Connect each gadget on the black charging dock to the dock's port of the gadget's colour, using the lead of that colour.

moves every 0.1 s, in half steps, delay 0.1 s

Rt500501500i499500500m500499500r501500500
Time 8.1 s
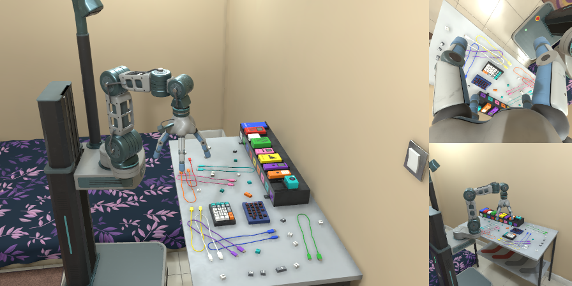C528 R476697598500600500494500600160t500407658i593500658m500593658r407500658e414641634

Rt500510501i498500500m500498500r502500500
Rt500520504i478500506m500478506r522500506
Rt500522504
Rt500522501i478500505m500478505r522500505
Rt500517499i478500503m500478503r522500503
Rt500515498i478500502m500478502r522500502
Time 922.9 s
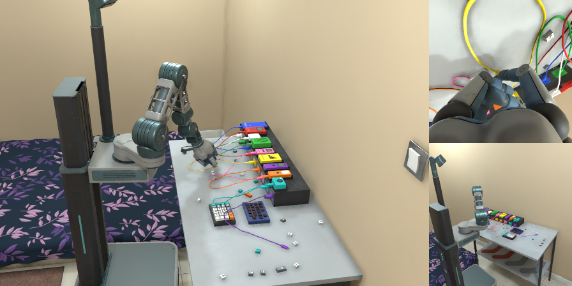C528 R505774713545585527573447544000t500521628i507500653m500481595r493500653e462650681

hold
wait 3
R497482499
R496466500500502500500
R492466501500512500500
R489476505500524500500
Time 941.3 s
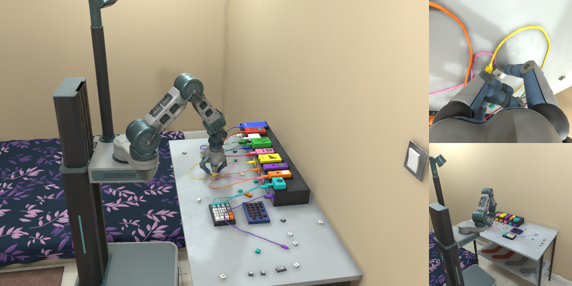C528 R504778704494594534484466593000t500521628i522500658m500481595r478500658e478656659

hold
Ri492500500r508500500
hold
hold
hold
Ri497500500r503500500
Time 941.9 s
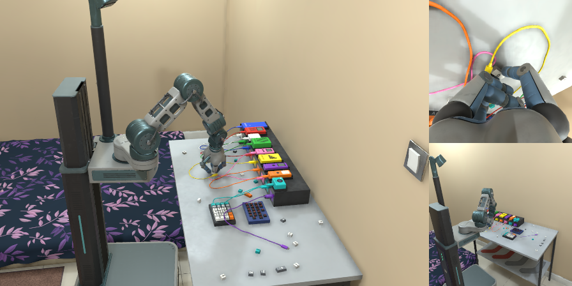C528 R504778704494594534484466593000t500521628i515500658m500481595r485500658e478656659

Ri496500499r504500499
Ri495500498r506500498
Ri494500497r507500497
Ri493500496r507500496
Ri493500495r508500495
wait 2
R501496502500508500500
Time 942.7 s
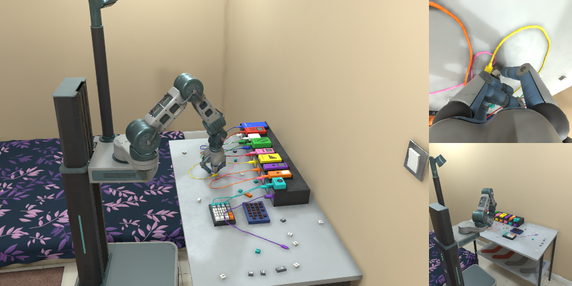C528 R504778704494594534484466593000t500521628i514500657m500481595r486500657e478656659

R502492505500516500500
R502494510500526500500
R503498512500532500500
R501500513500534500500
R501500513500534500500
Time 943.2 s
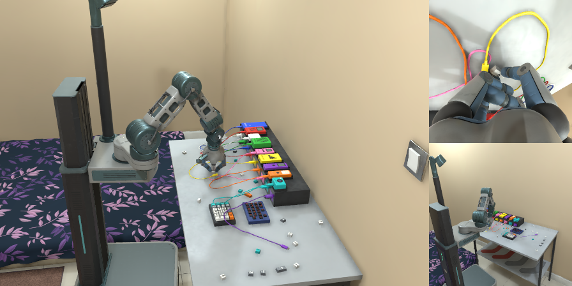C528 R505777706501594534503466594000t500521628i515500657m500481595r486500657e476654661

R504500514500534500500
R504500514502532499500
R501504508499524498500
R500506504499514498500
R501504502500506500500
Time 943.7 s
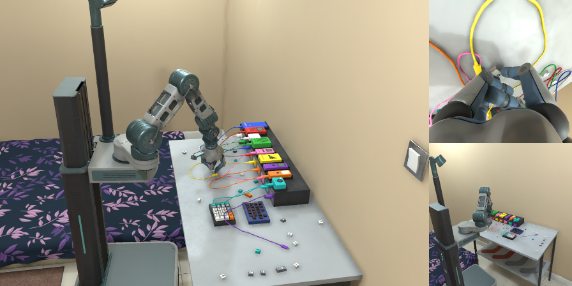C528 R506778709511594532529466589000t500521628i515500657m500481595r486500657e474653665

hold
hold
Ri508500500r492500500
hold
Ri508500500r492500500
Ri506500500r492500500
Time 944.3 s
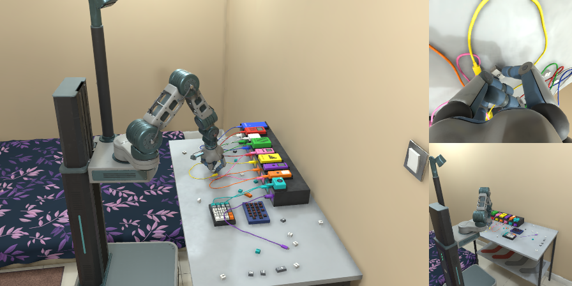C528 R506778709511594533529466589000t500521628i520500657m500481595r481500657e474653665

Ri502500501r497500501
Ri500500501
Rr501500501
hold
Ri499500500r501500500
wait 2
R500486500
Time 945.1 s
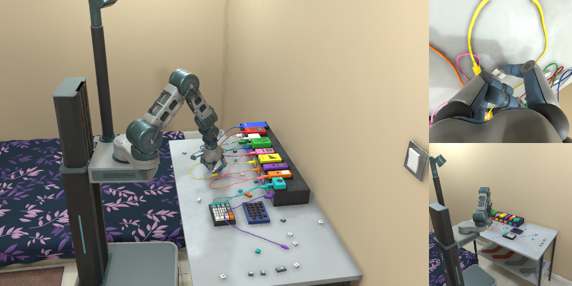C528 R506778709511594533529466589000t500521628i522500658m500481595r477500658e474653665

R499470498
R498458496e473480479
R498456495
R498464496
R499476498
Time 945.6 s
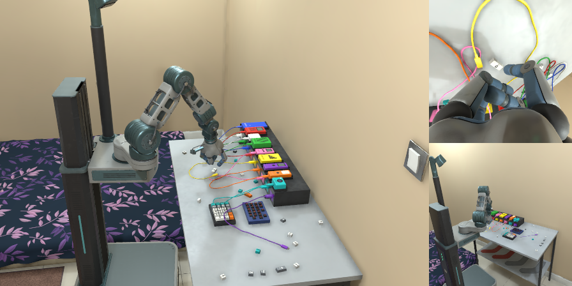C528 R506768708511594533529466589000t500521628i522500658m500481595r477500658e468648660

R500486500
hold
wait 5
Ri498500500r503500500
hold
hold
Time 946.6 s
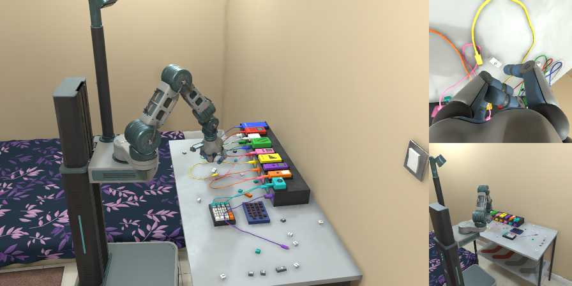C528 R505766708511594533529466589000t500521628i521500658m500481595r479500658e467647660

hold
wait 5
R499504494504512498500
R498506486507526497500
R497508479509534496500
R498508477509536496500
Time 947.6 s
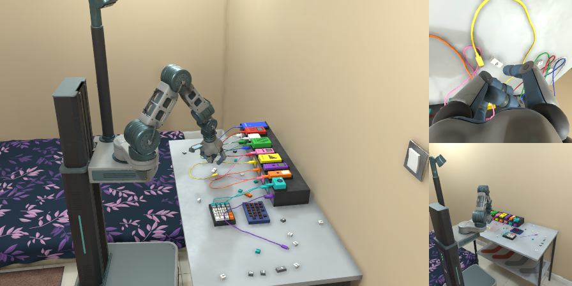C528 R505767706516593534539462584000t500521628i520500658m500481595r480500658e465646658

R497510479509536496500
R497508479508536494500
R495508480507536492500
R495510480507536492500
R495510480507536492500
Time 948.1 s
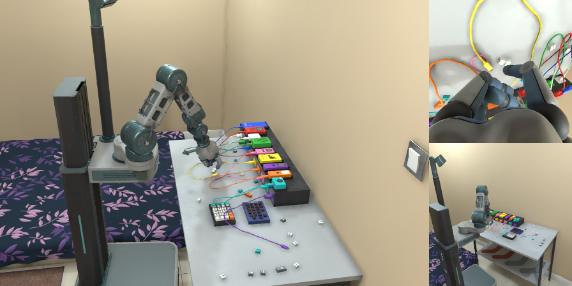C528 R505769701533588533562453563000t500521628i520500658m500481595r480500658e461646660

R498510481507534492500e475510513
R498510486506526493500e480512514
R499512492502516495500
R498518496
R499522498500502500500
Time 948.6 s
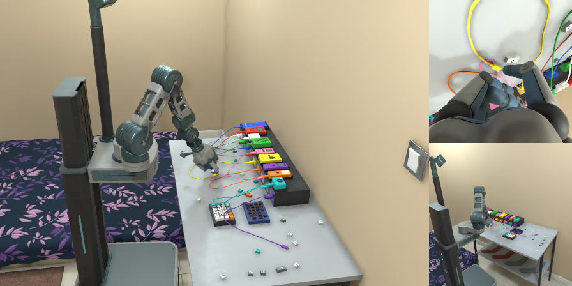C528 R505772697544585528572447546000t500521628i520500658m500481595r480500658e457649663

R500522500
R500520500
R500512500
hold
hold
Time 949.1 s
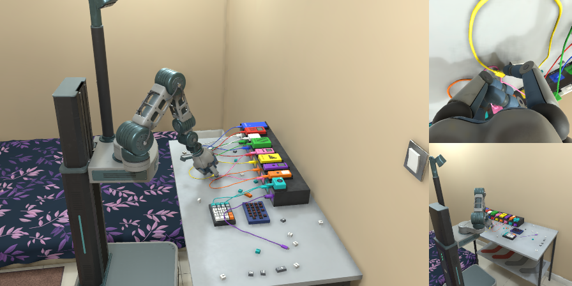C528 R505777697545585528572447545000t500521628i520500658m500481595r480500658e460653666

R500500500
Ri492500500r509500500
Ri481500491r519500491
Ri481500490r519500490
Ri482500490r518500490
Ri483500488r517500488
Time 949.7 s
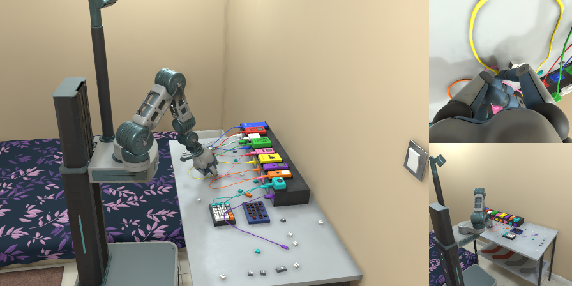C528 R505777697545585528572447545000t500521628i508500653m500481595r493500653e460653666

Ri483500488r517500488
Ri483500488
Rr517500488
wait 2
R500488500
R500478500
R500476500
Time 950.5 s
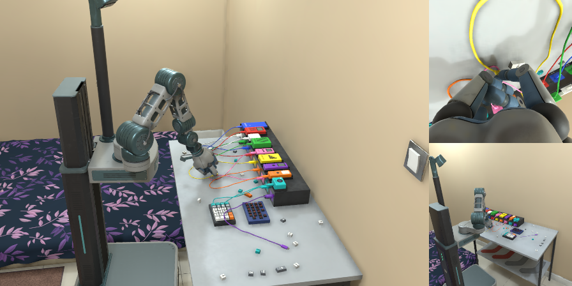C528 R505775697545585528572447545000t500521628i508500653m500481595r493500653e459651665

R500480500
hold
hold
R500500500
hold
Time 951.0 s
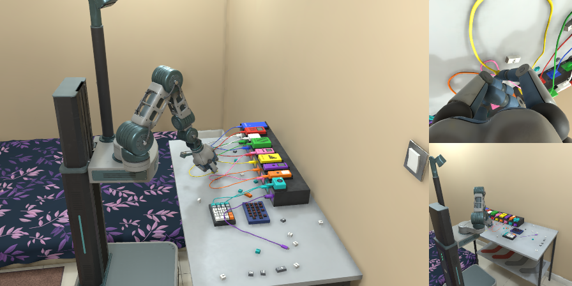C528 R505772697545585528572447545000t500521628i508500653m500481595r493500653e457649663

hold
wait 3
R496500521500504500500
R492500545500508500500
R489500564500512500500
R488498571500514500500e484510558
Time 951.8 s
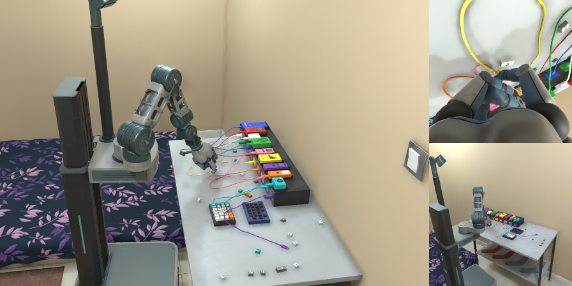C528 R504772705546585526574447541000t500521628i508500653m500481595r493500653e455650669

R487500569500516500500e491506563
R486500557499516498500e493504562
R493500514499514498500e495502533
R498500472502512499500e499496503
R500502456502510499500
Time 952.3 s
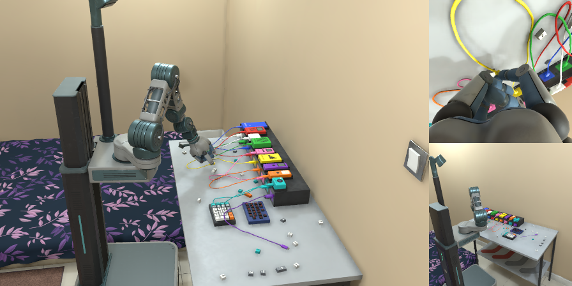C528 R501772712549585520579447531000t500521628i508500653m500481595r493500653e453651680

R501502464500506500500
R501500482
hold
hold
hold
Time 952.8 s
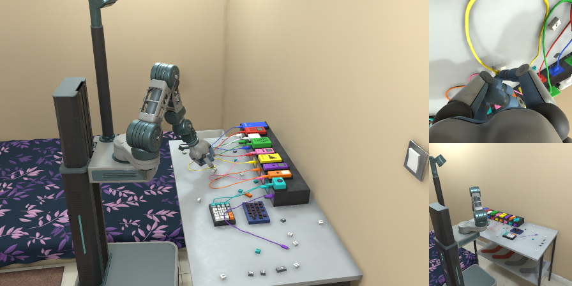C528 R502772708550585518580447529000t500521628i508500653m500481595r493500653e453650678

hold
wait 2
R503494497500506500500
R506490493500512500500
R504500494
R501514497
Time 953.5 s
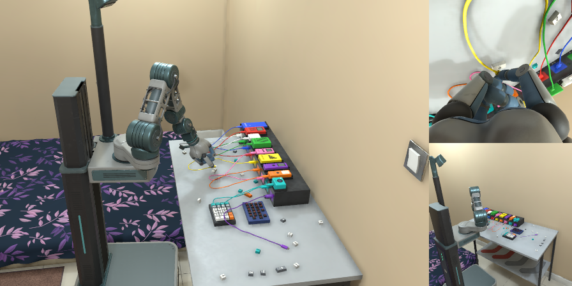C528 R502772707551585516581447525000t500521628i508500653m500481595r493500653e453650678

R500520500
R501518502
R500512500
hold
hold
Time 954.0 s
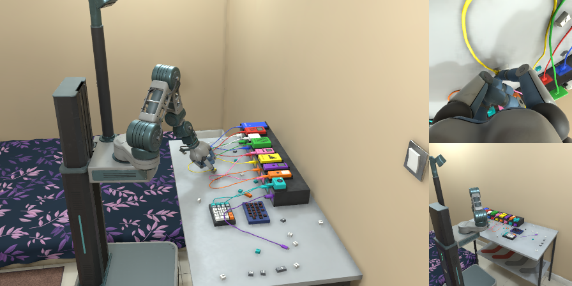C528 R502775706551585516581447525000t500521628i508500653m500481595r493500653e454653681

hold
Ri512500505r487500504
hold
hold
hold
hold
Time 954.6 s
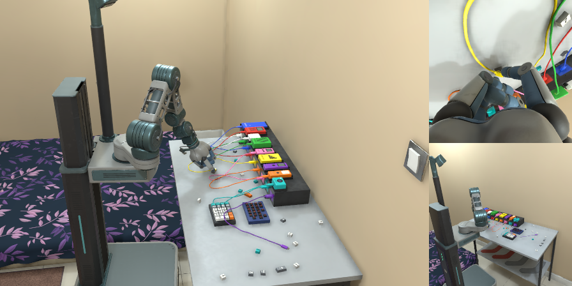C528 R502775706551585516581447525000t500521628i518500657m500481595r482500657e454653681

hold
Ri501500500
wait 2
R497504499500498500500
R496508495500496500500
R495508494500496500500
R495508494500496500500
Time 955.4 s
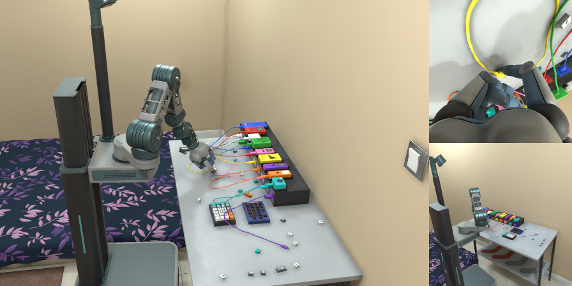C528 R502776706551585517580447526000t500521628i520500658m500481595r480500657e454653681

hold
hold
hold
Ri491500500r508500500
hold
Rr508500500
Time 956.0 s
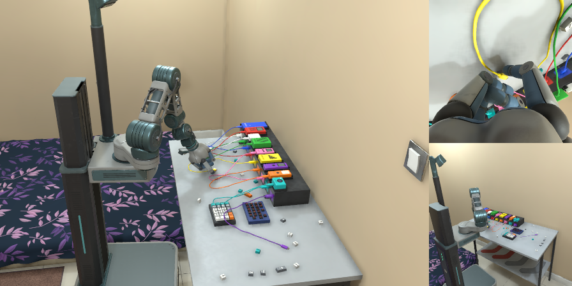C528 R501777705550585517580447527000t500521628i517500658m500481595r483500657e454654681

Ri494500499r507500500
Ri490500498r509500500
Ri488500497
Ri487500496r511500497
Ri483500492r516500493
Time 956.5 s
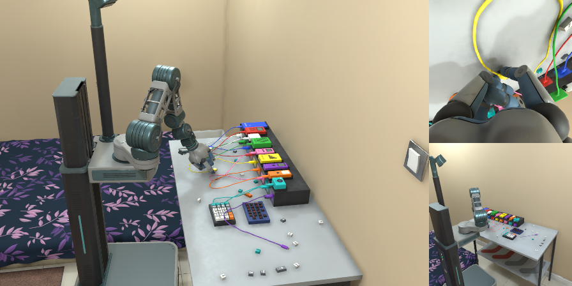C528 R501777705551585517580447527000t500521628i513500660m500481595r486500661e454653681

Ri484500492r515500493
Ri487500493r513500494
hold
hold
R500486500
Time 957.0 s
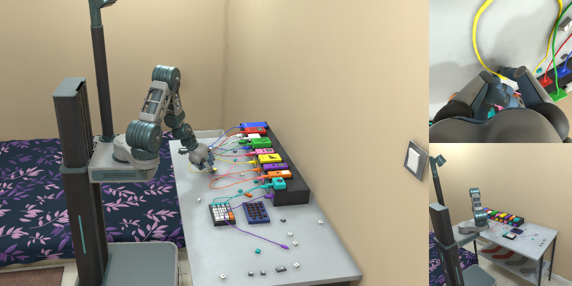C528 R501777705551585517580447527000t500521628i513500660m500481595r486500661e454653681

R504470498
R515458493500504500500
R527456486498508501500
R540452482498512501500
R551450477501514502500
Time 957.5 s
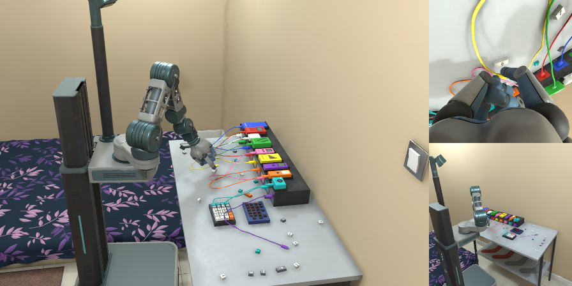C528 R505768703551585515581447524000t500521628i513500660m500481595r486500661e454646672

R558454478501514502500
R564462482500512500500
R567472487
R567482492
R566490495500502500500
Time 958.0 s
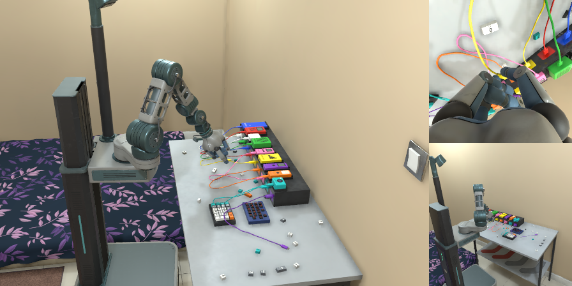C528 R521758699551585510584448517000t500521628i513500660m500481595r486500661e459643665

R565496497
R560498501499500498500
R553498500
R542500501
R534500502
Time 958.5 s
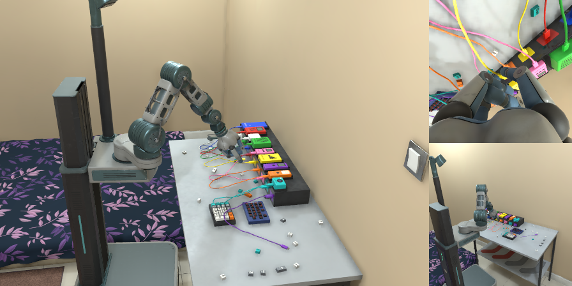C528 R537757698551585510584448516000t500521628i513500660m500481595r486500661e468646665

R526500504
R522500505
R514502502
hold
hold
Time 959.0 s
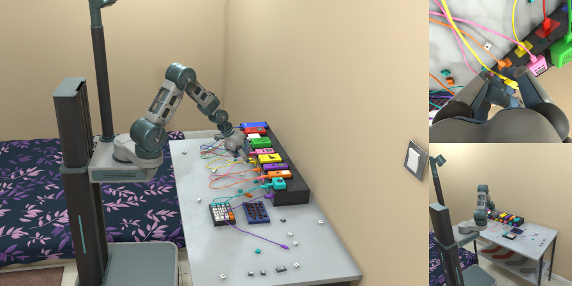C528 R543757699552585510584448516000t500521628i513500660m500481595r486500661e471647666

hold
hold
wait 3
R510500502
R520502504501500502500
R524506505e513514499
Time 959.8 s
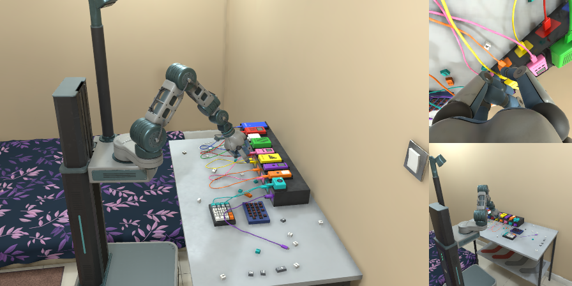C528 R544757699552585510584448516000t500521628i513500660m500481595r486500661e472648667

R524504505
R521502504
R520504504
R512504503
hold
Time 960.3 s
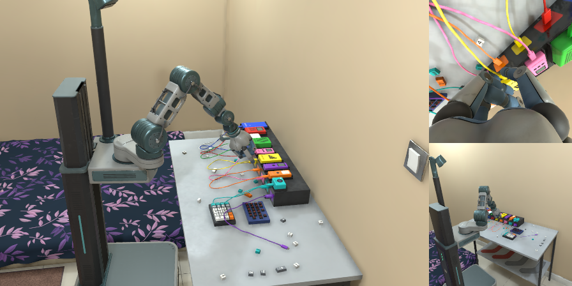C528 R550759700551586510584448516000t500521628i513500660m500481595r486500661e475651667

hold
R505500502
R510500502
R510500502
R510500502
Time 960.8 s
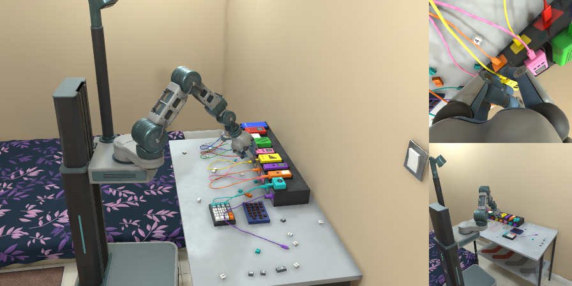C528 R551759701551586510584448516000t500521628i513500660m500481595r486500661e476651668

hold
hold
hold
R504500500502500495500
R504502500502500490500
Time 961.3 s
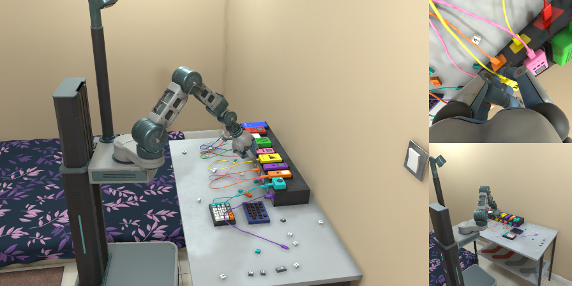C528 R552759701551585510584448516000t500521628i513500660m500481595r486500661e476651668

hold
R505500502
R510496502500500509500
R512492501497500519500
R510494502498500516500
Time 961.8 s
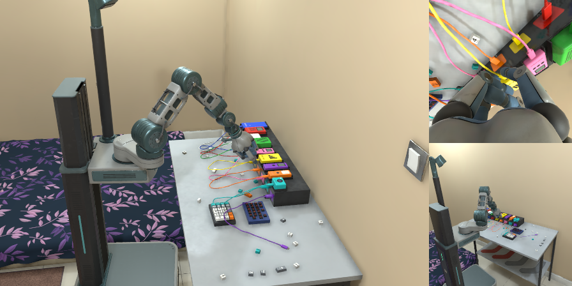C528 R552759701550586510585449516000t500521628i513500660m500481595r486500661e477651667

R508498503500500504500
R507500501502500490500
R505504502503500481500
R505502502502500486500
hold
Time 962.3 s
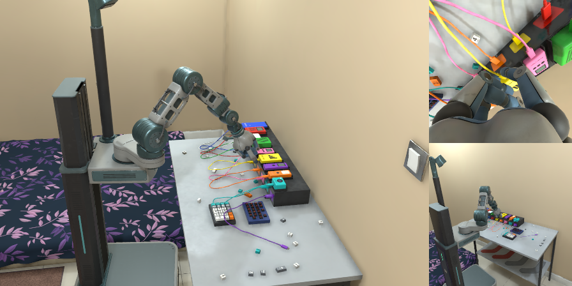C528 R552759701552585510583447516000t500521628i513500660m500481595r486500661e477652668

R507500501501500497500
R507500501
hold
R507498501
R509498500500500504500
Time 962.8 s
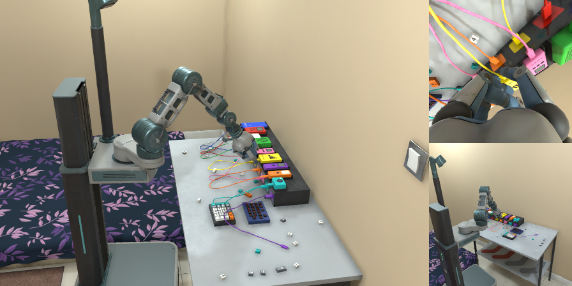C528 R552759701552584511583446516000t500521628i513500660m500481595r486500661e477652668

R512496501500500509500
R512496501499500507500
hold
R508500503502500495500
R510502502502500490500
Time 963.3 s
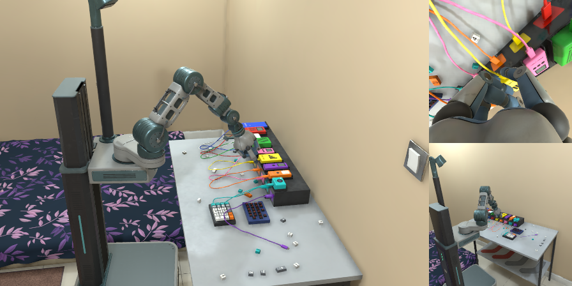C528 R553759701548587510585451517000t500521628i513500660m500481595r486500661e478652668

hold
R509500500500500496500
R512500501
R512498501500502500500
hold
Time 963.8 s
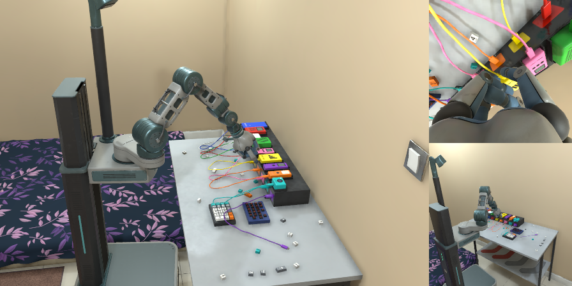C528 R553759701551585510584448517000t500521628i513500660m500481595r486500661e478652668

hold
R512500501
R513500501
hold
R506500499500500500500
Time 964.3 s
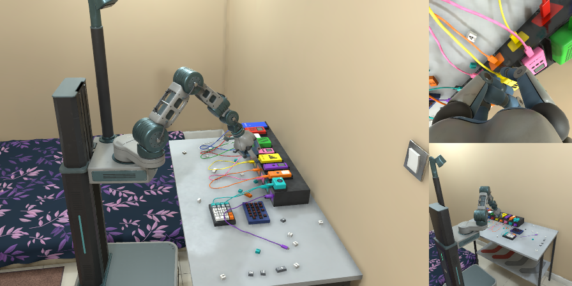C528 R554759701551586510584448516000t500521628i513500660m500481595r486500661e478652668

hold
hold
R502500499
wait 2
Ri506500500r497500500
Ri509500500r494500500
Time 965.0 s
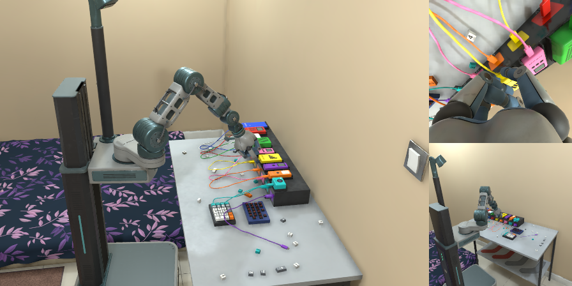C528 R554759701551586510584448516000t500521628i513500660m500481595r486500661e478652668

Rr492500500
Ri507500500r494500500
Ri501500499r498500498
hold
R499500498i498500498r501500497
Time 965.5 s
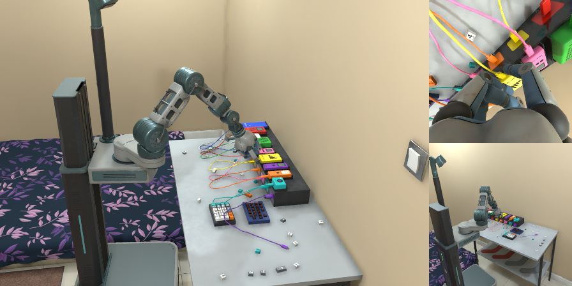C528 R555759701551585510584448516000t500521628i521500659m500481595r479500660e478652668

hold
hold
Rr500500499
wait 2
R492480497
R483462492500502500500
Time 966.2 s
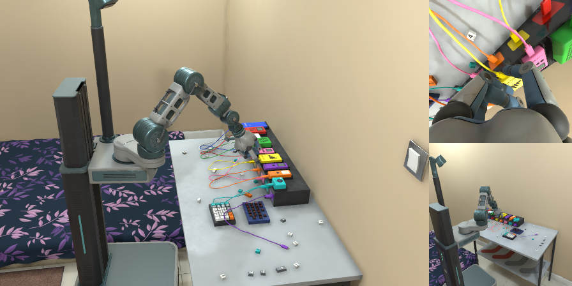C528 R554759701551586510584448516000t500521628i520500658m500481595r480500658e477651668

R478466481500516504500
R479486472500534509500
R477506464499548512500
R473518455499554512500
R473524451501558513500
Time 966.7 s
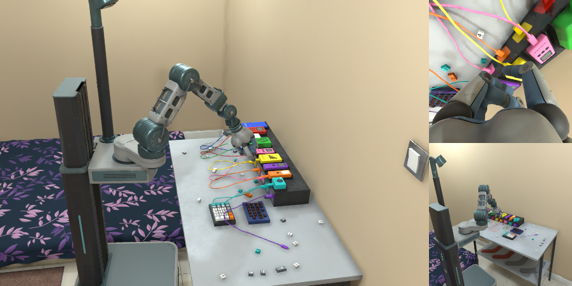C528 R548754694546589497588454493000t500521628i520500658m500481595r480500657e474648668

R475526450503558512500
R476526447503558512500e511512500
R476524447506558513500e515514493
R475526445508558512500e517512488
R477526449507556510500e516512486
